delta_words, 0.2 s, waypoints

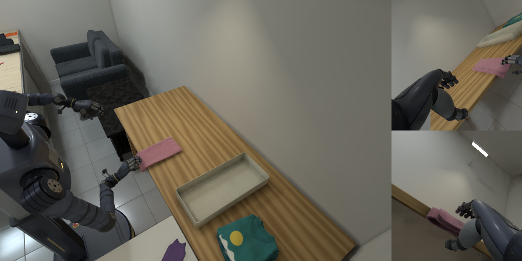R -377 1101 833, 74 38 56, 30 -93 23, 73, tips 15 4 125, 21 92 126, 4 91 125, -13 93 122, -27 93 108. L -638 873 1043, 42 91 6, -90 42 -12, 68, tips 15 -6 124, 21 -88 125, 4 -88 125, -12 -88 122, -27 -87 110. Base. Camera 1896, 0 69 72, 100 0 0

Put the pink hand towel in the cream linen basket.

R right 12 up 1 away 8 tipaway 0 open 2t500498500i500500500m500501500r500500500l500500500 L right 0 tipaway 0t500500500i500499500m500499500r500501500l499497499 B500500500
